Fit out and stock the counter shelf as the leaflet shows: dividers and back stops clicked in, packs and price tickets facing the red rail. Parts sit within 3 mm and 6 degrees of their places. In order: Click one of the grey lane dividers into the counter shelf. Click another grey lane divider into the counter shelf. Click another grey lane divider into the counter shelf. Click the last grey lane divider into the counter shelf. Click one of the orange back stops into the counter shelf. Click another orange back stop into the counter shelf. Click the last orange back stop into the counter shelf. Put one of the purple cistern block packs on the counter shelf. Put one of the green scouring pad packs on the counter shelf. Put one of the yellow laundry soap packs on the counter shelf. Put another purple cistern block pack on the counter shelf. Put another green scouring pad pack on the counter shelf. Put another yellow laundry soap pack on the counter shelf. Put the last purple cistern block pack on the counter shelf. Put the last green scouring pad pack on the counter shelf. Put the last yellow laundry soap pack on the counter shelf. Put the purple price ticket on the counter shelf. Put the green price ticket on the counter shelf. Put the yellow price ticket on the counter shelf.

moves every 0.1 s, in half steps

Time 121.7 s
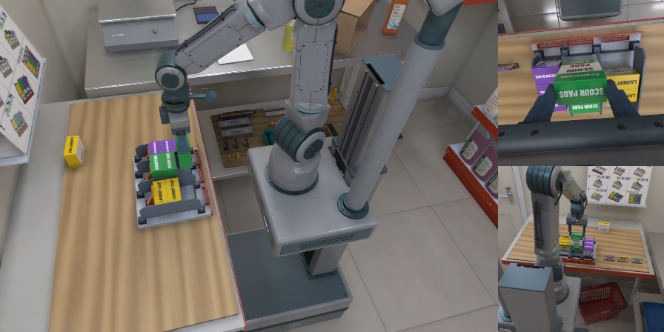C550 R464686429501600500524500403065e537579430

R491556497
R492564497
R496558499
R497546501
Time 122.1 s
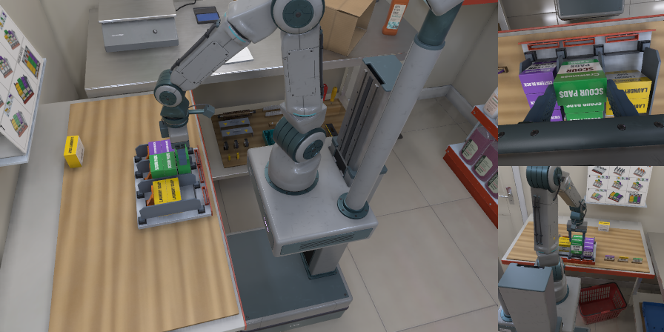C550 R463698429501600500523500403065e527580424

R500536500
R500530500
R498518499
hold
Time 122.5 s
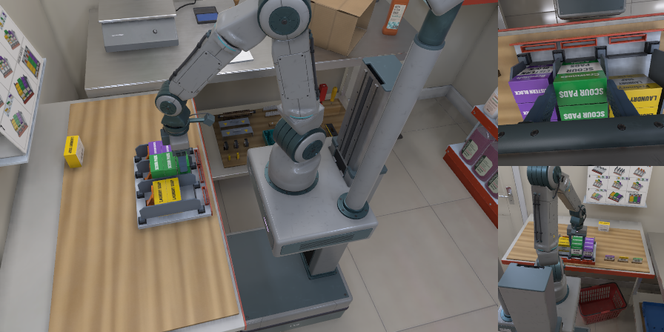C550 R463705429501600500523500403065e522582421

hold
hold
R500500500500500500513
hold
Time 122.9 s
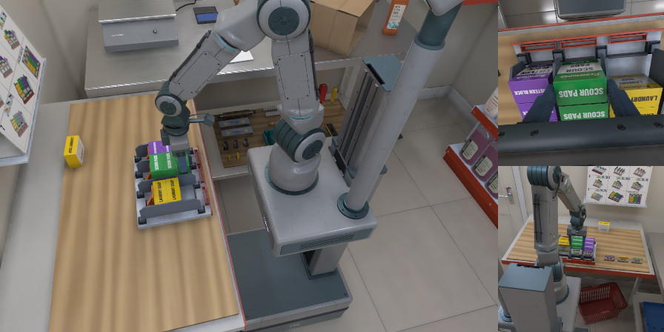C550 R463705429501600500523500403078e522582421

hold
hold
R502490501500498500500
R502470501
R486454503500484500500
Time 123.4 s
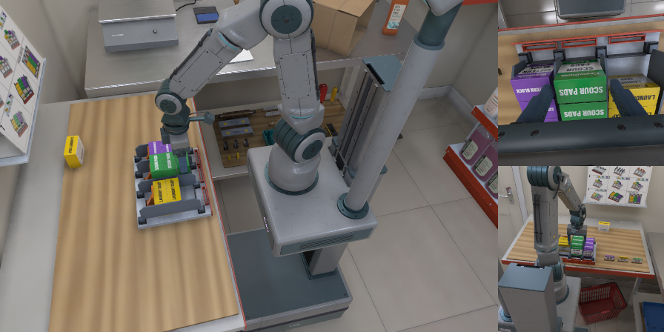C550 R463702429501600500524500403078e524581422

R462448510500462500500
R438456513500442500524
R425468517500432500500
R421480518500428500500
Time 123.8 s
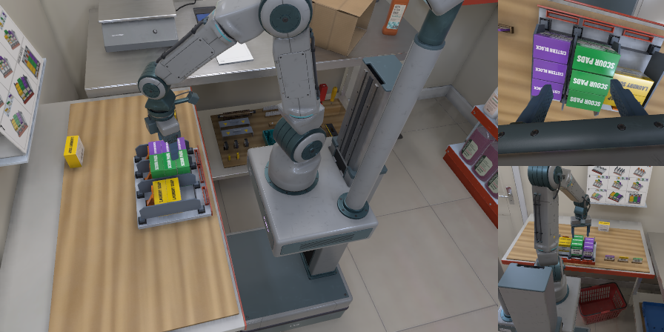C550 R452693431500600500557500418078e521582422

R421488518500426500500
R424492517500426500500
R425494517500426500500
R427496518499426502500
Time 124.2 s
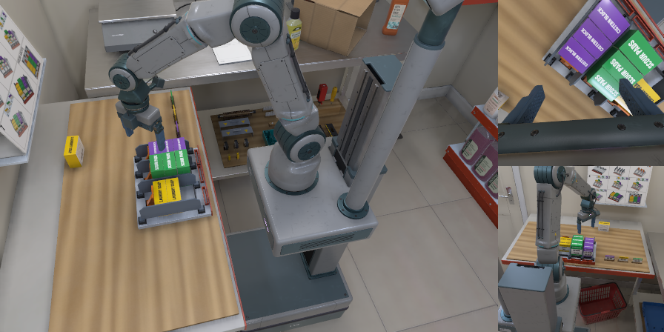C550 R436691435501600500591499458102e508586420

R430498517499424502500
R432498517500424500500
R430500517500426500500
R430502517500426500500
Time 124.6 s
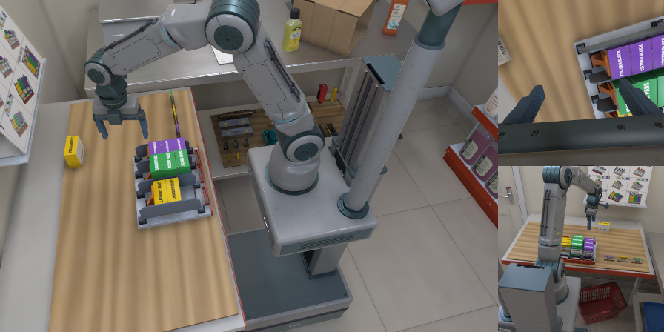C550 R421690438501600500599499511102e497591422

R432504516499424502500
R432504516499424502500
R430504517500426500500
R427506518500426500500
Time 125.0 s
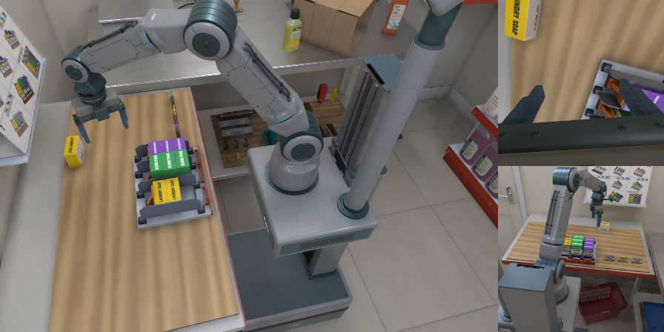C550 R407691441501600500579499561102e485599426

R427510518499426502500
R427510518499426502500
R427512518500426500500
R423516518502426501500
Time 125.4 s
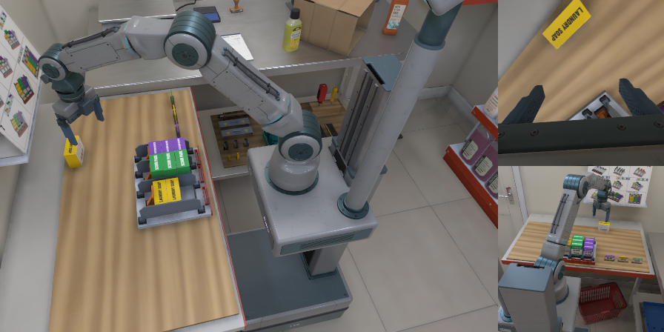C550 R391693445501600500537500593102e474609432

R421522518499428502500
R425532517499434502500
R439550516500442500500
R459558508500460500500
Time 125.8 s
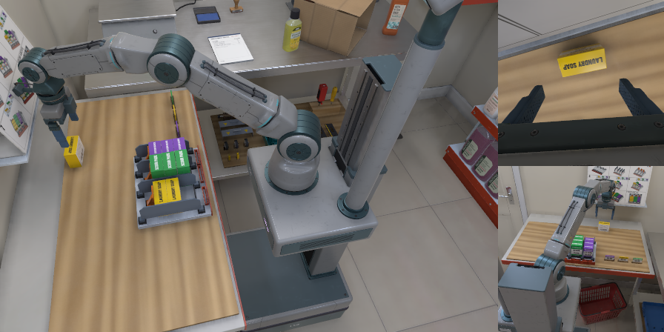C550 R376700449501600500490500599102e461627438

R482554504502480501500
R496536500501496503500
hold
hold
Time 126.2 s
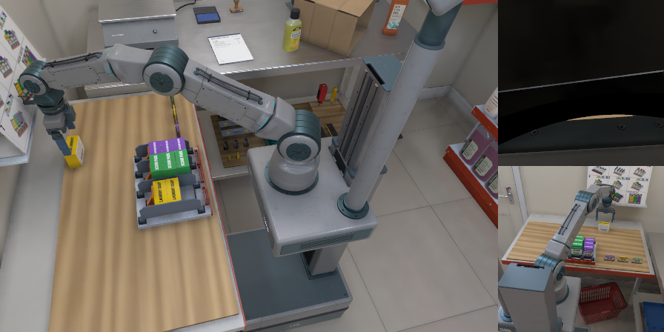C550 R374708449501600500482500598102e459632438

hold
R498518499
R496536500
R496546500
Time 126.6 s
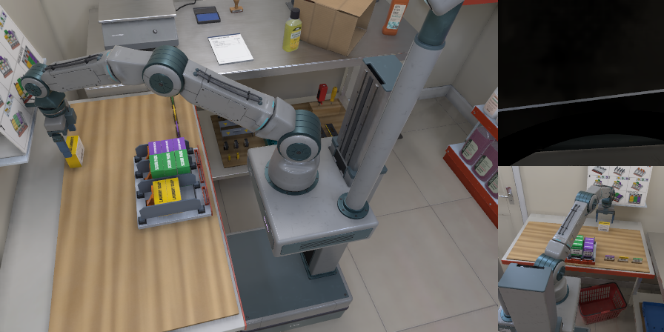C550 R373711449501600500482500598102e458633438

R498540499
R500524500
R500510500500500500472
hold
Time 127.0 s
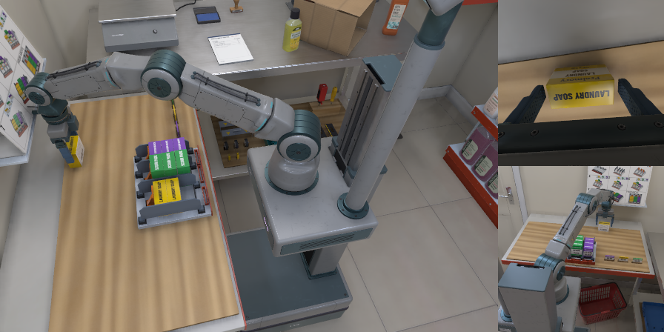C550 R373717449501600500482500598084e457636439

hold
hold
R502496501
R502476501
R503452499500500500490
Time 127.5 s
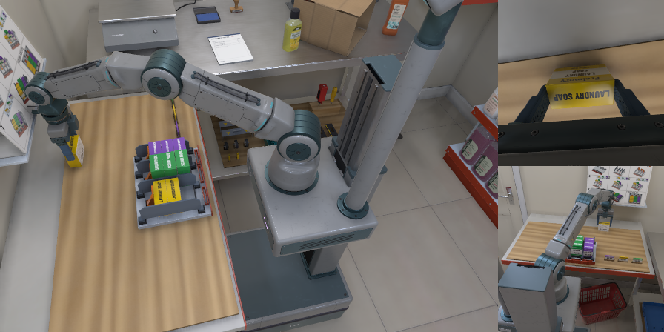C550 R373716449501600500482500598081e457635438

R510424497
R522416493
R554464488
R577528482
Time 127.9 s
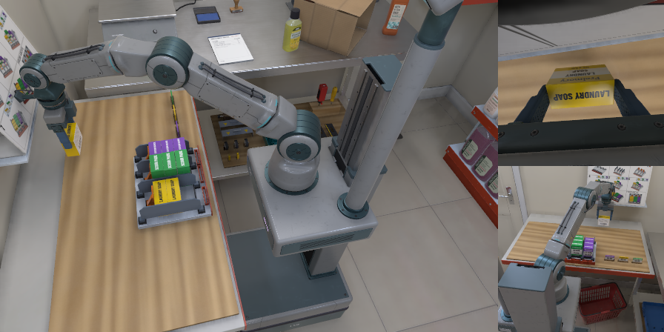C550 R378703448500600500482500598082e463624437

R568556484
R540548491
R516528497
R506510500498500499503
